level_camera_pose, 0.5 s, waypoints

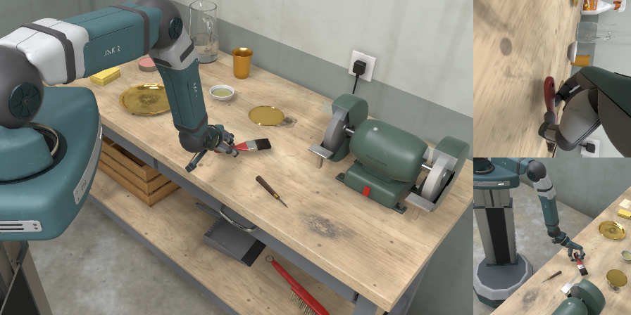R 28 833 1093, 71 67 21, -25 -4 97, 4, tips 17 34 106, 18 60 107, 6 44 63. Camera 856, 2 62 78, 100 -3 0
R507708523571567521475496597004t500500500i500500500m500500500

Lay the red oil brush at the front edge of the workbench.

R507703523571567521475496597000t500505498i501494498m500500499
